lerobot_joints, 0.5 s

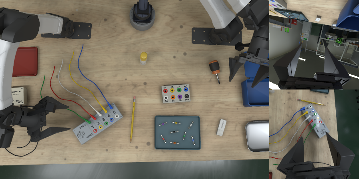R joints -13 24 92 70 50 57, 414 -241 117, 7 65 -76, 94 21 27, 75. L joints -49 -60 155 33 34 -31, 267 341 135, 92 -21 -33, 22 98 -2, 75. Camera 453 -12 1000, -16 -1 -99, -5 100 0
{"right_j1.pos": -13.2, "right_j2.pos": 24.0, "right_j3.pos": 91.9, "right_j4.pos": 70.2, "right_j5.pos": 49.6, "right_j6.pos": 56.6, "right_grip.pos": 100, "left_j1.pos": -49.2, "left_j2.pos": -60.3, "left_j3.pos": 154.5, "left_j4.pos": 32.6, "left_j5.pos": 33.5, "left_j6.pos": -30.7, "left_grip.pos": 100}

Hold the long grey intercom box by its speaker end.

{"right_j1.pos": -1.3, "right_j2.pos": 38.9, "right_j3.pos": 69.5, "right_j4.pos": 77.4, "right_j5.pos": 62.1, "right_j6.pos": 51.9, "right_grip.pos": 100, "left_j1.pos": -49.2, "left_j2.pos": -60.3, "left_j3.pos": 154.5, "left_j4.pos": 32.6, "left_j5.pos": 33.5, "left_j6.pos": -30.7, "left_grip.pos": 100}
